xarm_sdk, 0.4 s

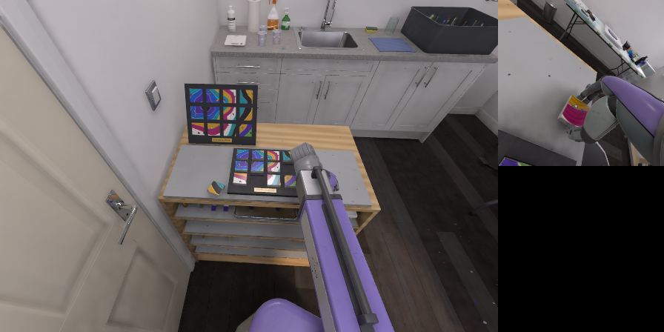R 588 162 41, 0 0 -100, 31 -95 0, 50, tips 15 14 122, 24 79 123, 7 79 123, -8 30 73, -17 31 64. Base. Camera 25 207 751, 58 29 -76, 45 -90 0
arm.set_servo_cartesian([587.9, 162.5, 40.6, -179.9, 0.0, 18.2])
arm.set_gripper_position(458)
arm.move_thumb(15.0, 13.9, 122.0)
arm.move_index(23.7, 78.9, 122.8)
arm.move_middle(6.7, 79.1, 122.8)
arm.move_ring(-8.0, 29.9, 72.8)
arm.move_little(-16.6, 30.6, 63.7)
base.move(0.0, 0.0, 0.0)

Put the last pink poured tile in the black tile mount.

arm.set_servo_cartesian([584.4, 176.2, 66.8, -180.0, 0.1, 23.4])
arm.set_gripper_position(321)
arm.move_thumb(15.9, 28.6, 119.2)
arm.move_index(22.9, 69.4, 122.0)
arm.move_middle(6.4, 71.4, 121.1)
arm.move_ring(-8.0, 28.4, 67.1)
arm.move_little(-15.5, 30.4, 60.0)
base.move(0.1, 0.0, 0.0)
